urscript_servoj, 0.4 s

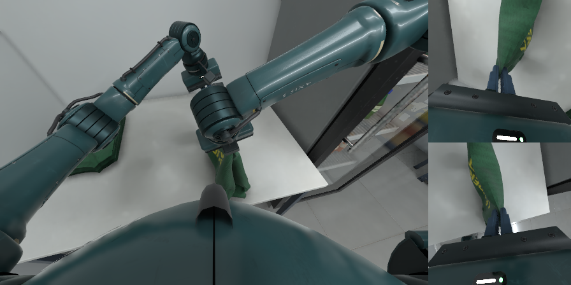R joints 114 12 -111 122 -101 84 93, 386 -42 1063, 46 -19 -87, 21 -92 32, 6. L joints 71 8 -51 67 62 -94 60, 588 10 1065, 15 -29 -94, -22 92 -32, 7. Torso joints 472. Base. Head 0 50. Camera 106 0 1395, 64 0 -77, 0 -100 0
servoj([1.9895, 0.2034, -1.9340, 2.1296, -1.7608, 1.4688, 1.6163]) # right
rq_move(241) # right
servoj([1.2366, 0.1448, -0.8961, 1.1641, 1.0813, -1.6400, 1.0505]) # left
rq_move(240) # left
set_torso([0.472])
set_base([0.000, 0.000, 0.0000])
set_head([-0.0006, 0.8726])

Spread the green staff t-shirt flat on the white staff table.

servoj([1.9445, 0.1974, -1.9511, 2.1295, -1.8149, 1.4310, 1.6579]) # right
rq_move(242) # right
servoj([1.2151, 0.1549, -0.9167, 1.1669, 1.0601, -1.6402, 1.0431]) # left
